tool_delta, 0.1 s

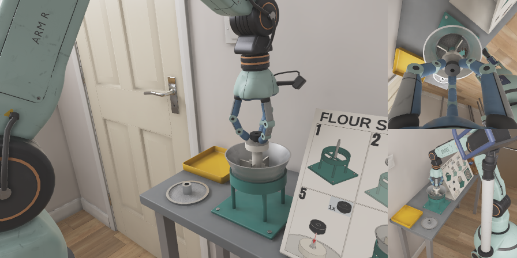R 121 256 638, 0 100 1, -66 1 -75, 30, tips 0 -23 146, 20 11 147, -20 12 147. Base. Camera 457, -3 34 94, 100 9 0

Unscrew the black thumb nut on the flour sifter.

R500500500500500498495t500504500i496498500m500500501 B500500500
